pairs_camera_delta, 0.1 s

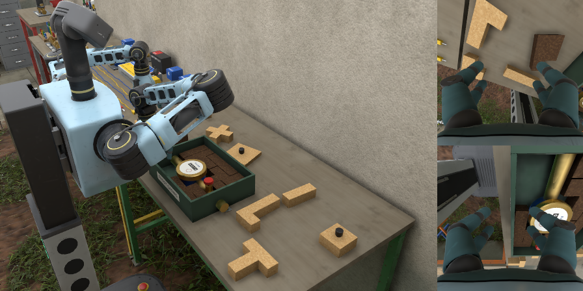R -210 42 1335, 12 91 40, 84 -31 45, 61, tips 19 -39 131, 19 39 131, -19 39 131, -19 -38 132. L -290 -166 1605, 4 85 53, 85 26 -47, 84, tips 19 50 131, 19 -50 131, -19 -50 131, -19 50 131. Base. Camera 1660, -3 -85 -53

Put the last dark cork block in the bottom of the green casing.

R: position x=+6 y=+2 z=-6 rotation rx=-0.1 ry=+0.0 rz=+0.0 grip=+1 thumb thumb_x=+0 thumb_y=+0 thumb_z=+0 index index_x=+0 index_y=+0 index_z=+0 middle middle_x=+0 middle_y=+0 middle_z=+0 ring ring_x=+0 ring_y=+0 ring_z=+0 | L: position x=+5 y=+5 z=+0 grip=+1 thumb thumb_x=+0 thumb_y=+0 thumb_z=+0 index index_x=+0 index_y=+0 index_z=+0 middle middle_x=+0 middle_y=+0 middle_z=+0 ring ring_x=+0 ring_y=+0 ring_z=+0 | base forward=+0 left=+0 turn_left=+0.0
